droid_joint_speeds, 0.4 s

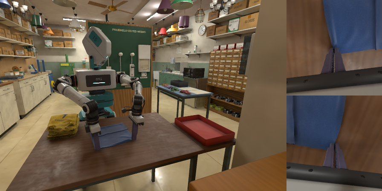R joints 94 9 -121 41 -57 75 -63, 608 -131 816, -6 9 -99, 100 -2 -7, 4. L joints 89 3 -111 31 114 -80 -65, 614 99 816, -7 -9 -99, -100 2 7, 4. Torso joints 314. Base. Camera 1370 -261 1306, -85 48 -24, 49 87 0

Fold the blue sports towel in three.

[0.13, 0.11, -0.02, 0.28, -0.03, -0.04, 0.14, 0.95, 0.13, 0.15, -0.01, 0.39, -0.05, 0.04, 0.22, 0.95, 0.000, 0.000, 0.000, 0.000]
